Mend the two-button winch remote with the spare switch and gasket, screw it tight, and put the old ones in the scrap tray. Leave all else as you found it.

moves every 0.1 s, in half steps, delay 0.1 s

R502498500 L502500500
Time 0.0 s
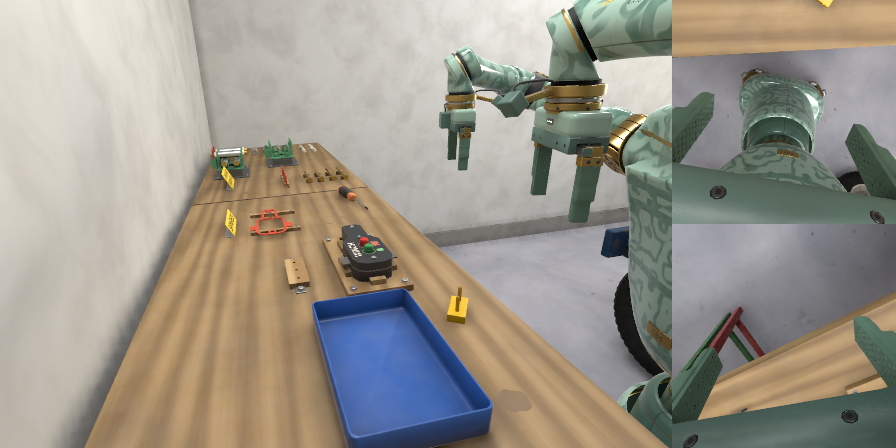C520 R571553486500600500492500400110e631514523 L577545381500600500508500600110e585494309

B501499500
B502498502
R500500500 L500498500 B504496503
B507493505
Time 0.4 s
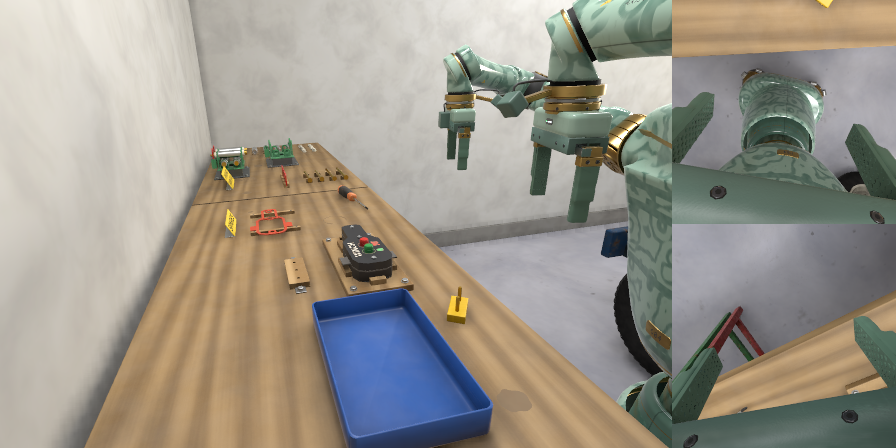C520 R570553486500600500492500400110e630514524 L576545382500600500508500600110e584494310

B510490506
B512488508
B514486509
B516485511
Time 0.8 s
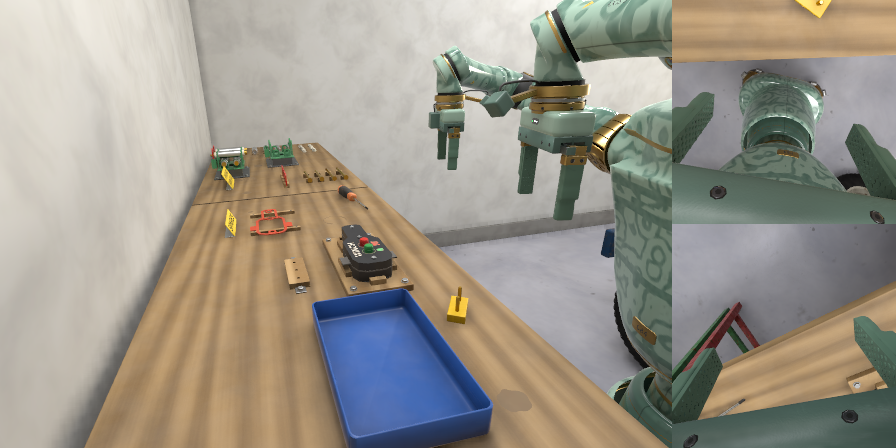C520 R564553489500600500494500400110e622514528 L572545385500600500505500600110e582494313

B518483512
B519481513
B521479514
B522478514
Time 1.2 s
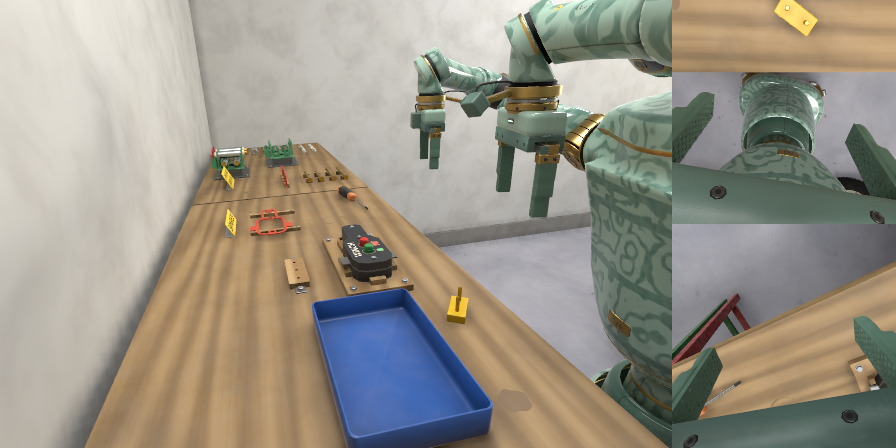C520 R552553493500600500498500400110e609514534 L564545389500600500502500600110e577494318

B524477515
B525476516
B525476517
B525475517
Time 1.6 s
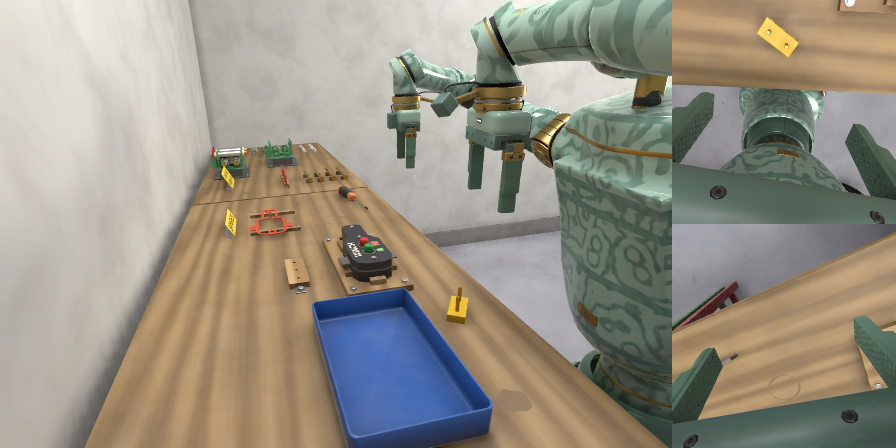C520 R538553498500600500503500400110e593514542 L555545395500600500497500600110e571494324

B526475517
B526474517
B526475517
B526475517
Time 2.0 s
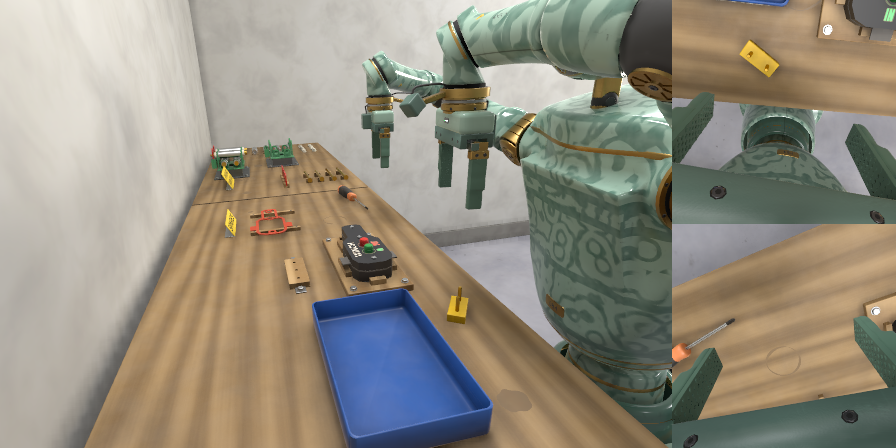C520 R522553502500600500508500400110e575514549 L544545400500600500492500600110e564494330

B525476517
B524477516
B523478515
B521479514
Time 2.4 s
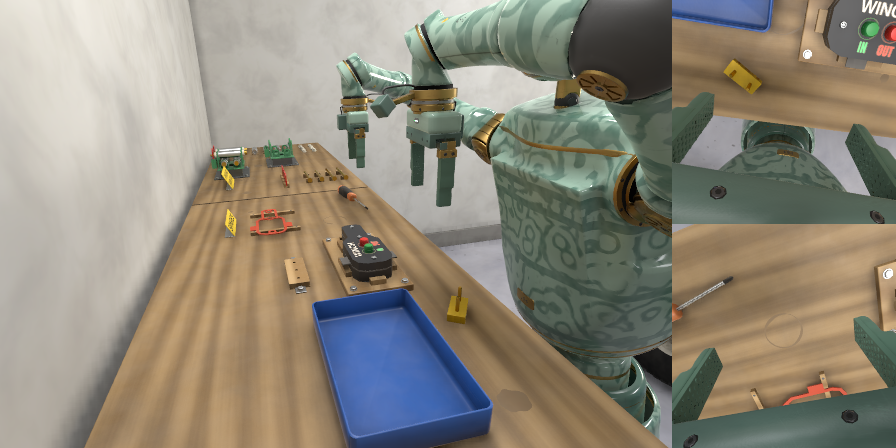C520 R508553505500600500513500401110e558514554 L534545404500600500487500599110e558494335

B520480513
B518482512
B516484511
B514486510
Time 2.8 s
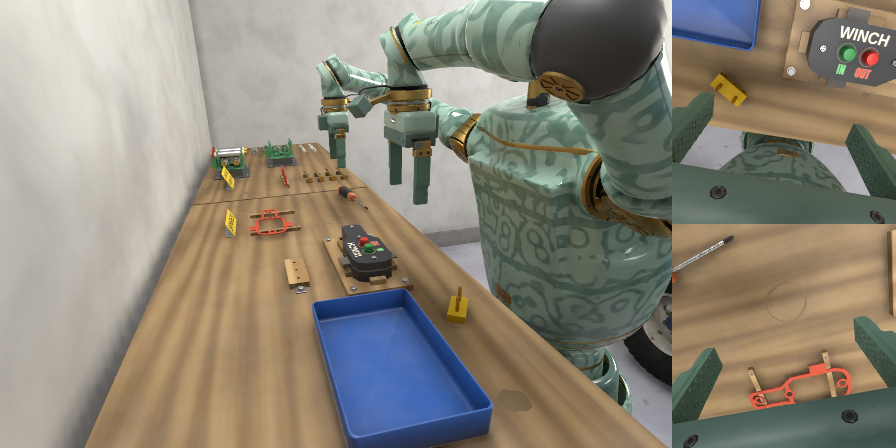C520 R496553507500600500516500401110e545514558 L527545407500600500483500599110e552494339

B513487508
B511489507
B508492505
B505495504
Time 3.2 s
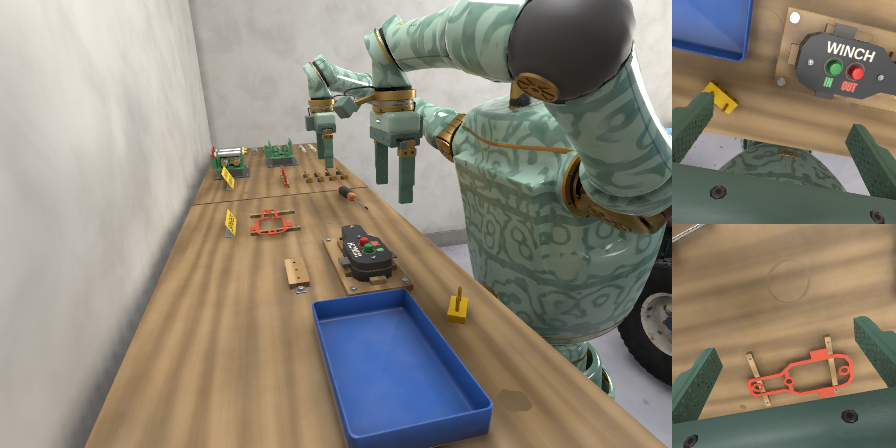C520 R489553508500600500519500402110e537514560 L522545409500600500481500598110e549494341

B503497502
hold
hold
hold
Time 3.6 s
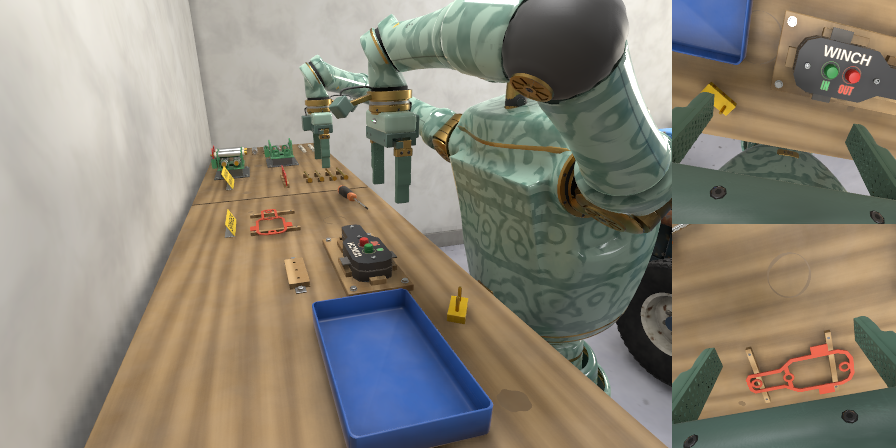C520 R488553508500600500519500402110e536514560 L521545409500600500481500598110e549494341

hold
E508512
E522531
E533547
E531544
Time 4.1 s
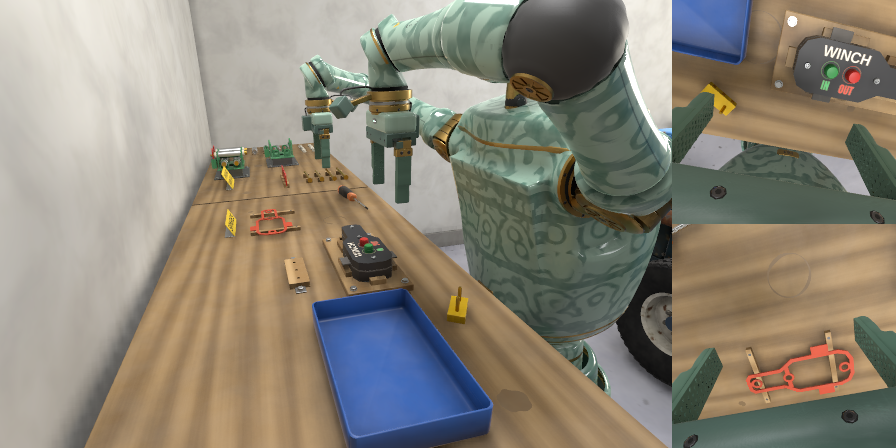C520 R488553508500600500519500402110e536514560 L521545409500600500481500598110e549494341

hold
hold
hold
hold
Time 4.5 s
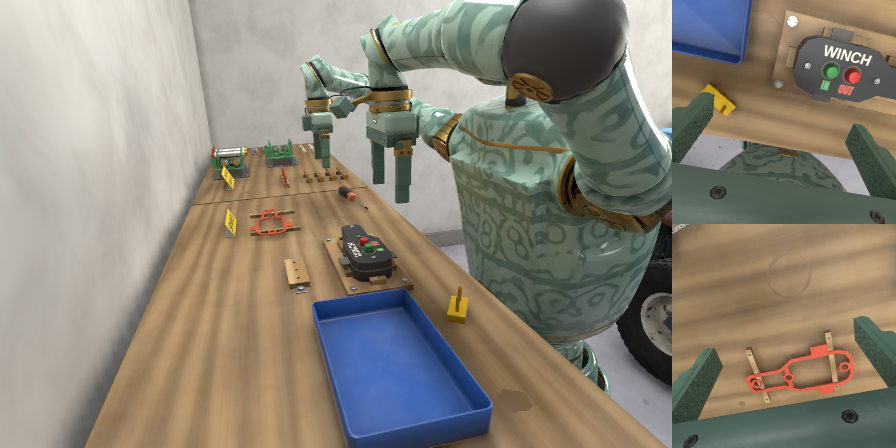C520 R488553508500600500519500402110e536514560 L521545409500600500481500598110e549494341

hold
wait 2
R502494500 L502494500
R504480501e502486500 L504480501e517468506
R504462501500500502500e506470499 L506464501500500502500e529444510
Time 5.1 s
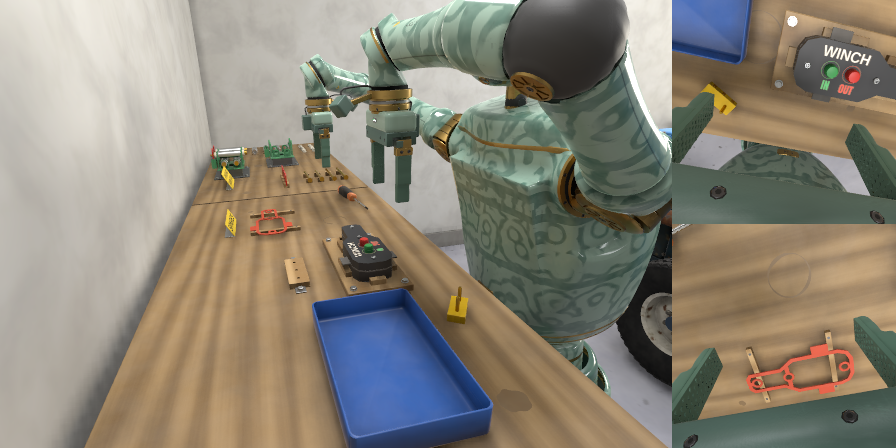C520 R488551508500600500519500402110e536513560 L521544409500600500481500598110e550492342

R506448499e507456497 L508448502e532434513
R504444499e507452493 L504444499e530438514
R500454500e505456495 L498452500e522448511
R500460500e505460497 L498460500e515456507
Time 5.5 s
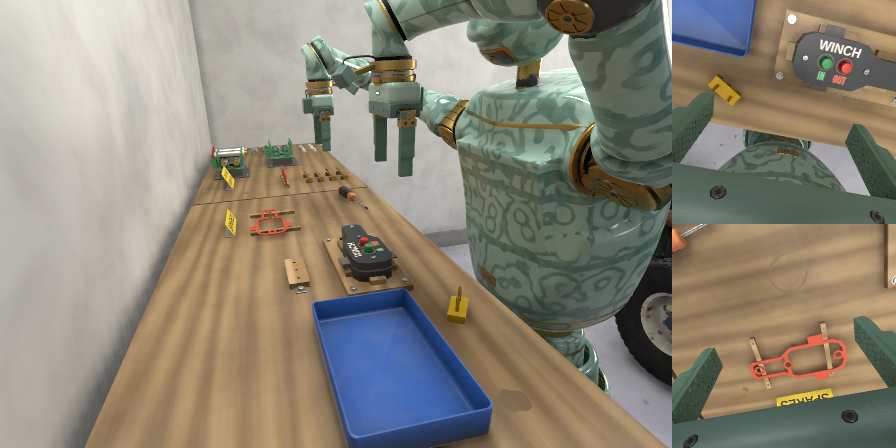C520 R489540508499600500519500402110e537503559 L522533409499600500481500598110e556479345

R500458500e505456495 L500460500e515454507
R500460500e505456495 L502458498e515454507
R500464500e503458495 L500462498e513456509
R498474500500500500500e503464496 L496474499e507462507
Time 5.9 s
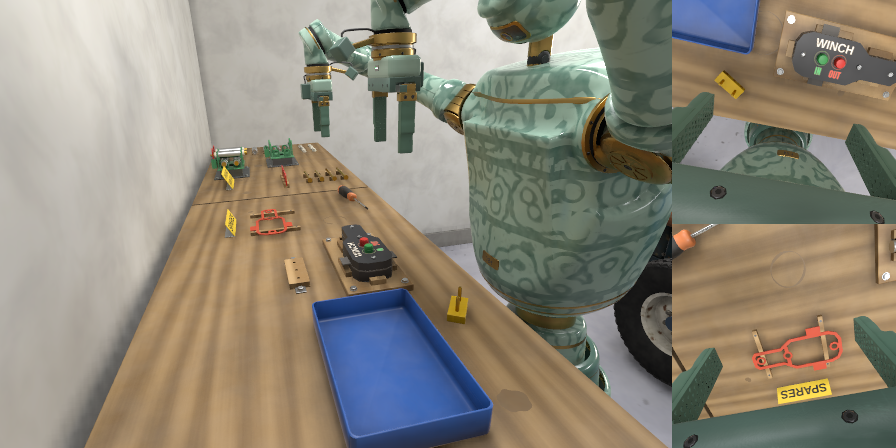C520 R489532509499600500519500402110e538494558 L522524409499600500481500598110e559469346

R498488498 L496490499500500498500e503478505
hold
L500500500
R500496500500500500500
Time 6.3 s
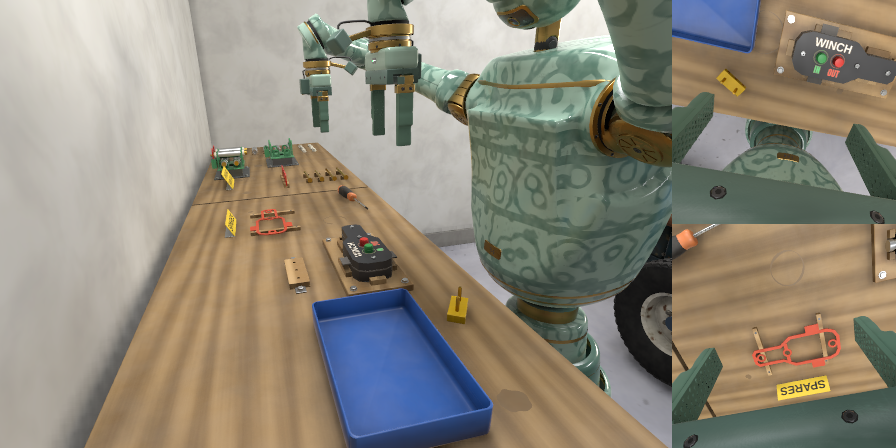C520 R488531508499600500519500402110e538491558 L521524409500600500481500598110e559466347

R502496502
R504498503500500500460 L502496500504500503500
R510508520500506500460 L495492497525500505500
R522520541500514500460 L485484493553500511500
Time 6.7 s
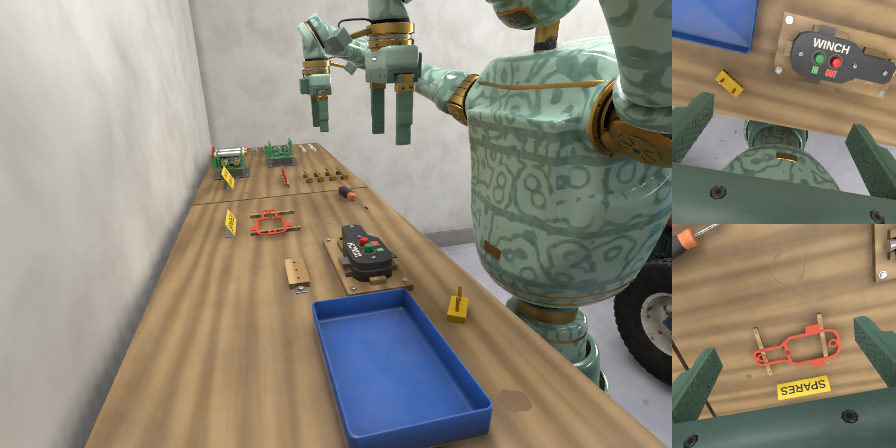C520 R489531510500600500517500402110e539492559 L521523409498600507481493598110e560468343

R535534560500532500500 L480474490578500516500
R542546574500550500500 L478466489592500519500
R545558581500566498461 L478468487573498515500
R542564582500576498500 L482476486541498508500
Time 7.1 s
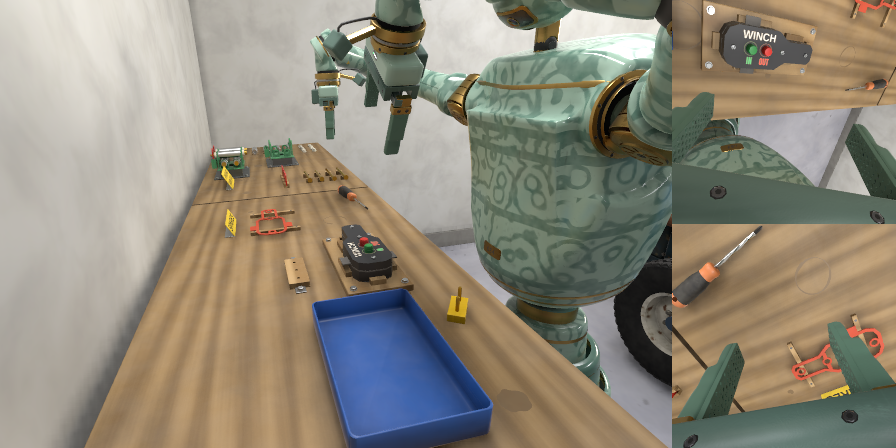C520 R497541524500600500484500401063e551503570 L516516406488579560485439578110e568489320

R541572580500580498500 L491486494516500503500
R540576575500582500500 L498496500504500501500
R537580567500580500500
R533584560500578498500
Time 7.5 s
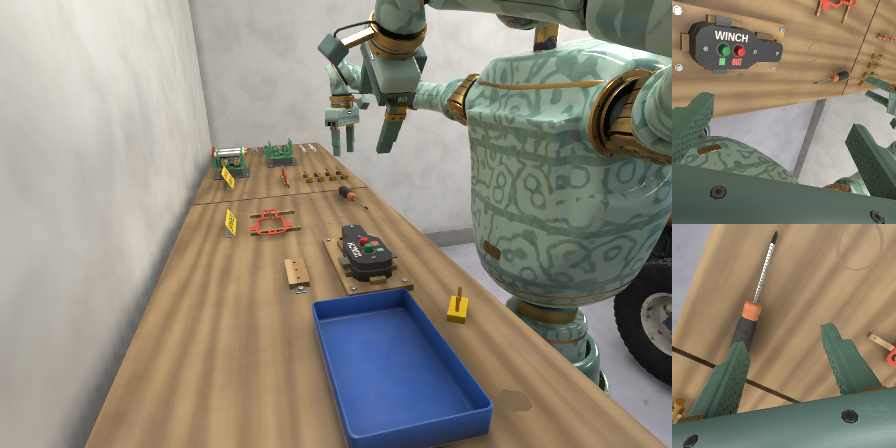C520 R506557540500600499431499427060e566519576 L515515406487575565486433573110e570492318

R526590550500568498500
R522590541500556500500
R515576528502536500500
R508558512502518500500
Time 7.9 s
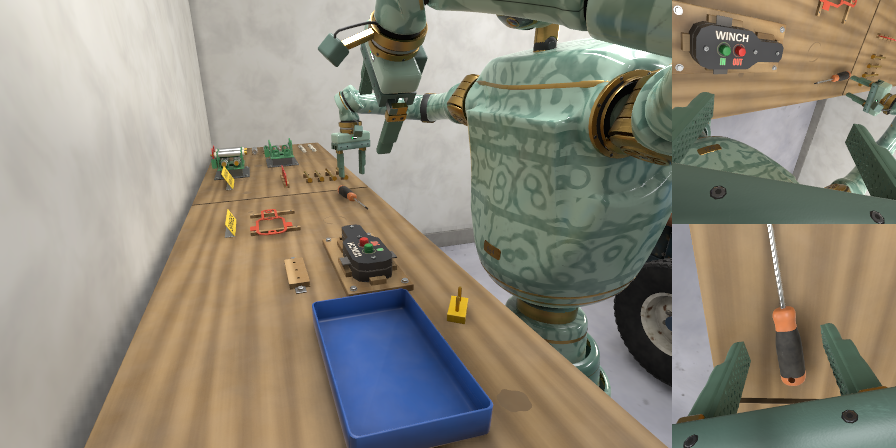C520 R511576549500600500408500461060e576527577 L515515406487575565486434573110e570492318

R502532502e506496501 L500498498
R500510500
R502500500500500500500
hold
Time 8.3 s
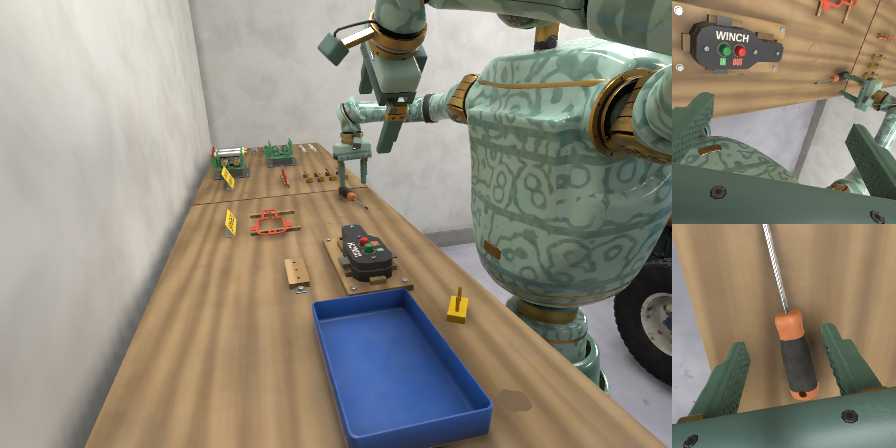C520 R511580550500600500407500464060e577527577 L515515406487575565486434573110e570492318

R500500500
R496512501
R491526502500498502500e494490501
R493538503
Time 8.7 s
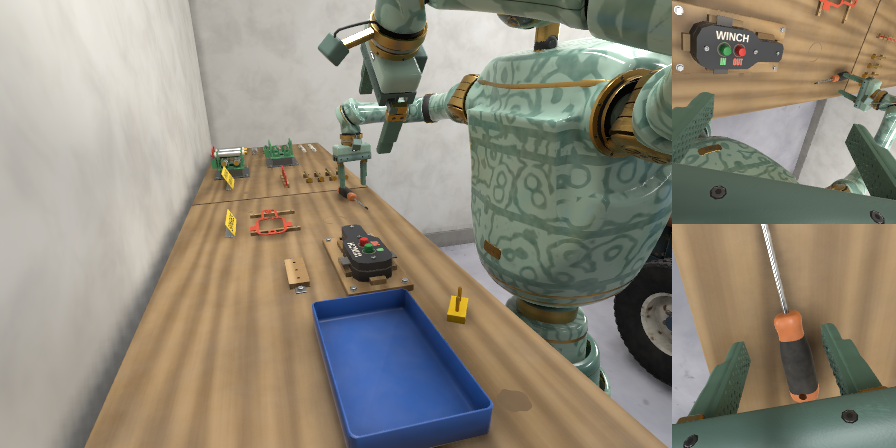C520 R510583550500600500407500464060e576526577 L515515406487575565486434573110e570492318

R498542502
R500536500e494490501
R500530500e492486500
R500518500
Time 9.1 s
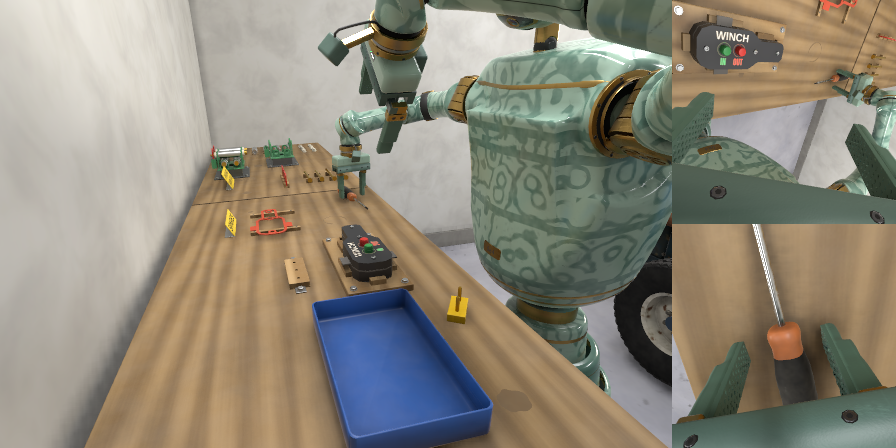C520 R510591550500600500407500463060e575524577 L515515406487575565486434573110e570492318

R500506498498500500500
hold
R502498500500500500500
R500498500500500500460 L500500500500500500460
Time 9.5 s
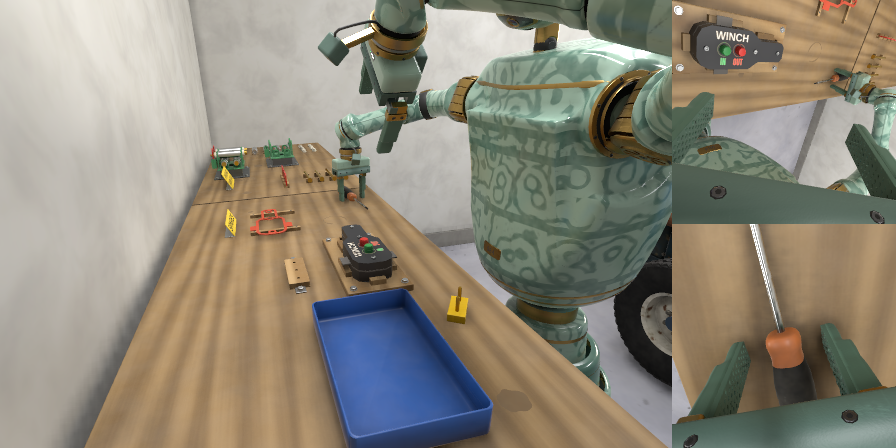C520 R510592550500600500407500463060e575523577 L515515406487575565486434573110e570492318

R500500500500500500460 L502502502500500500460
R500500500500500500460 L501504504500500500460
R502500500 L499506506500500500475
R502498500 L498508508
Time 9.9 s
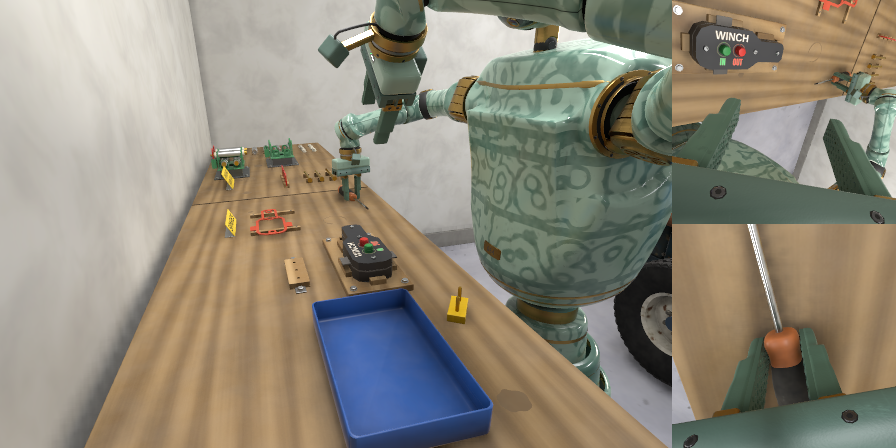C520 R510592550500600500407500463027e575523577 L515516406487575565486434573056e569492318

R502486500 L498508508
R501472496500498500500 L500508508
R501452474496480499500 L500510508
R501440447490460500500 L498510508
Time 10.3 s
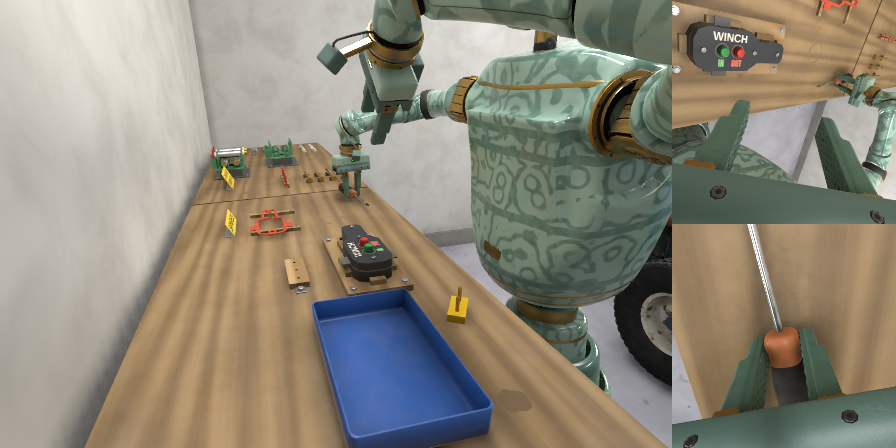C520 R510586548500600499409500458027e575523578 L514518408487575565486434573056e568493319

R502440421484442501500 L498512510
R501446404482430500500 L498512510
R501452396479424504500 L498512512
R501456394476422507500 L498514512
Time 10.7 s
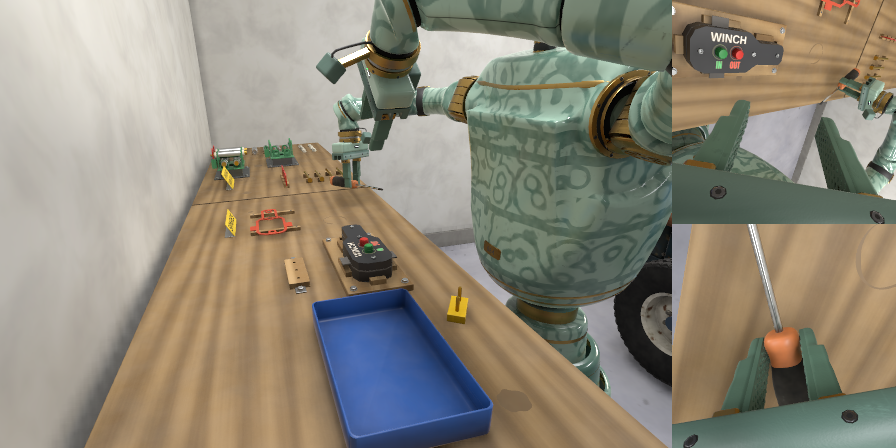C520 R509575529503599487439491421027e568519576 L514520410487575565486434573056e566494320

R502460392475422511500 L499514514
R502462390475422513500 L499514514
R502464390474424515500e444470483 L499516514
R502466390474424519500e443468478 L497516514
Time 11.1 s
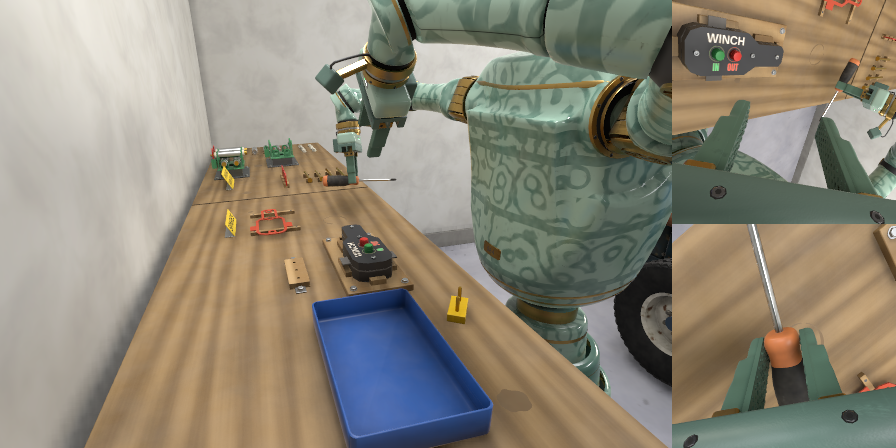C520 R509567506506596472492473404027e557514573 L513524414487575565486434573056e564494321

R502466390471424523500e444468474 L498514512
R502466390470424525500e443472468 L500514512
R500466390470426529500e442476464 L500512512
R500470388469428532500 L498512510
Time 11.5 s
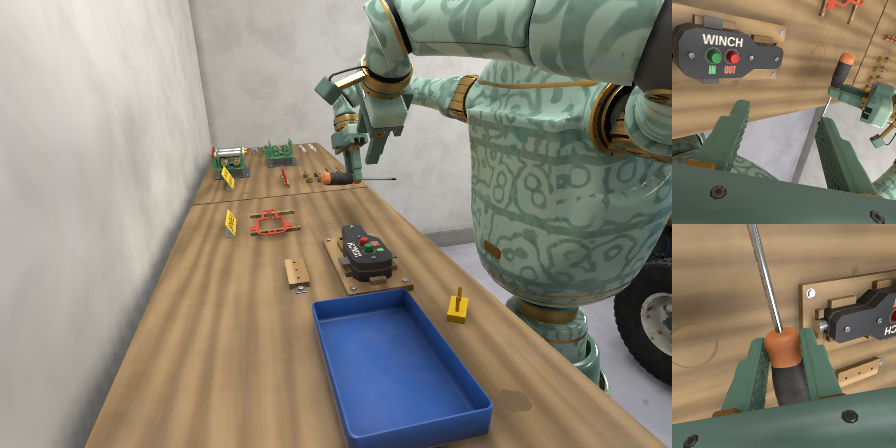C520 R509560483509590458548459423027e544508567 L513527416487575565486434573056e562495322

R500470388468428534500 L498510510
R500470388468430538500 L500510510
R500472388467432540500 L500510508
R500474388466434544500 L500508508
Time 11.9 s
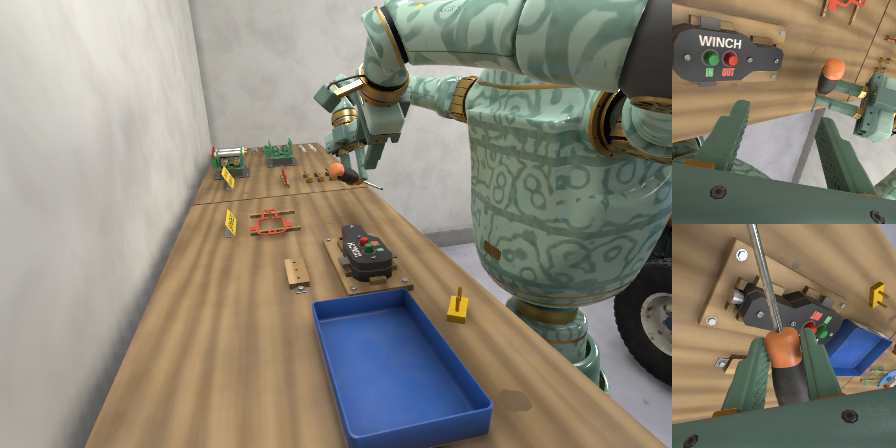C520 R509554460511582444588466468027e531507557 L512529418487575565486434573056e561496323

R500478392466436544500e446512444 L498506508
R500482398466442544500e451516441 L499506506
R500492418472456537500 L501506506
R499502443480472527500 L501506504
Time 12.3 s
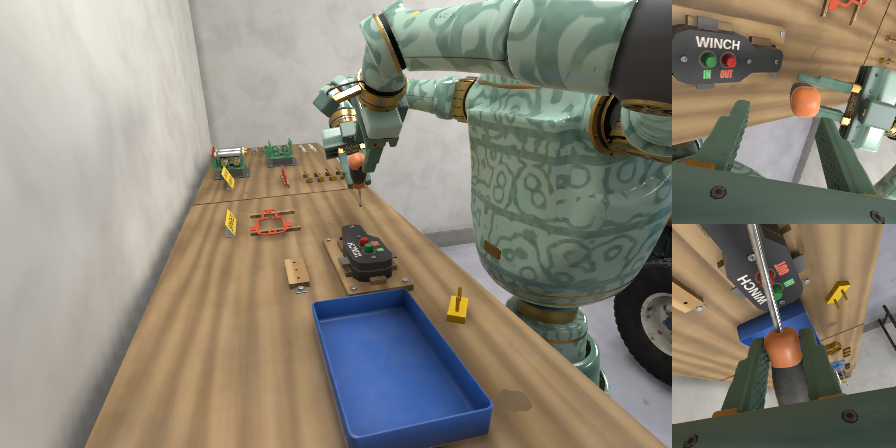C520 R509551439514573433599493513027e521510545 L512531420487575565486434573056e560496324

R498504471489486514500 L501504506
hold
R500498498 L502500502
hold
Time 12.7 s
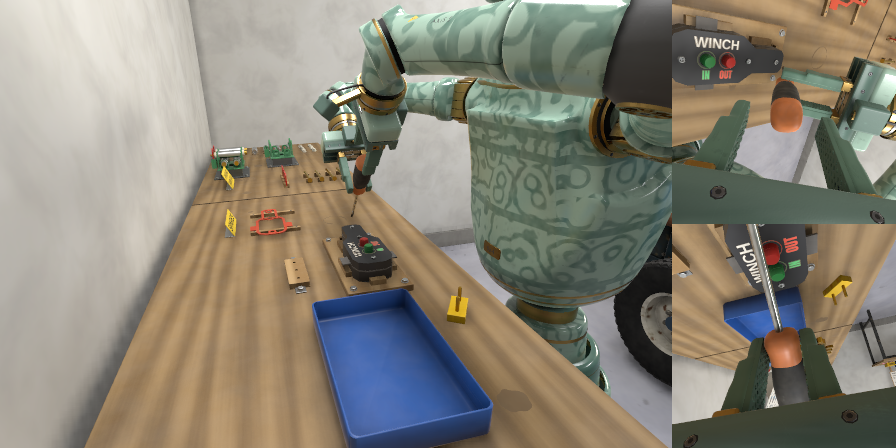C520 R509552435514570430598500519027e519512543 L512532420487575565486433573056e559497324

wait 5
L502498500
hold
hold
L504516521
L504534542
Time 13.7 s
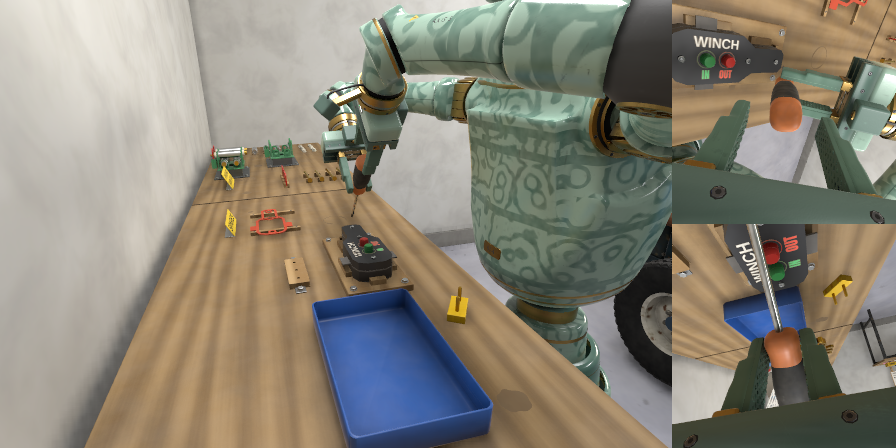C520 R509552435514571430598500519027e519512543 L512532421487575565486433573056e558497325

L499552555e465504532
L493560556
L492554547
L495540534
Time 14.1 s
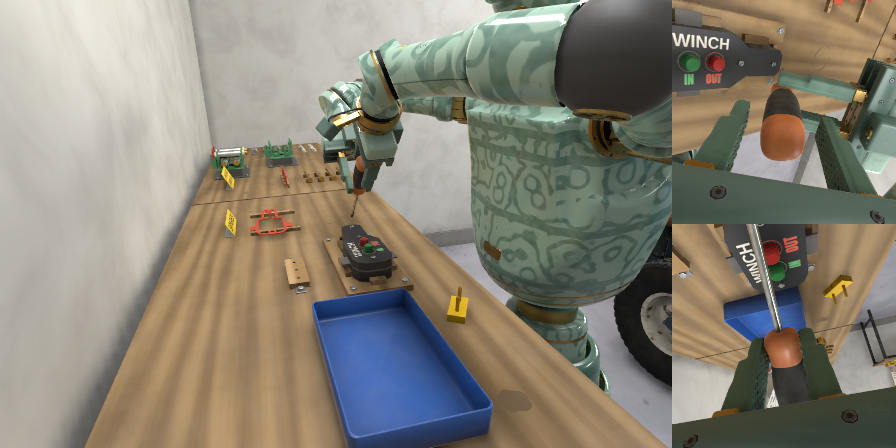C520 R508552435514571430598500519027e519512543 L511543432488575565486433573056e550499332

R502498500 L498520518
hold
hold
hold
